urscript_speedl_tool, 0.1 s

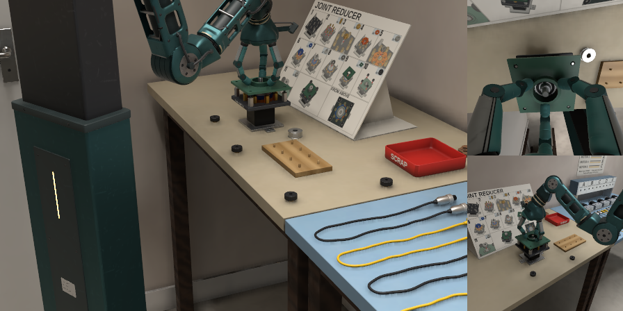R 53 504 1748, 0 100 0, -20 0 -98, 48, tips 0 -32 152, 28 16 152, -28 16 152. Base. Camera 1477, -1 38 93, 100 3 0

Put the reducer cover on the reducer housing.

speedl(in_tool([0.000, 0.000, 0.006, 0.00, 0.00, 0.00]), a=5)
rq_move(198)
set_thumb([0.000, 0.000, 0.000])
set_index([0.000, 0.000, 0.000])
set_middle([0.000, 0.000, 0.000])
set_base([0.000, 0.000, 0.00])
